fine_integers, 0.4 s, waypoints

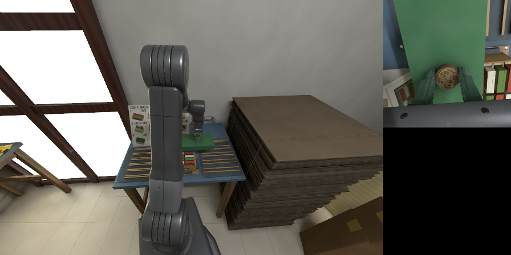R 444 -262 967, 0 0 -100, -96 28 0, 34. Base. Camera -88 -31 1530, 73 -26 -63, -34 -94 0
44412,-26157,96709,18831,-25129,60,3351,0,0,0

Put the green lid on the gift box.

39891,-15107,96632,18983,-25104,-31,34,-3,1,0
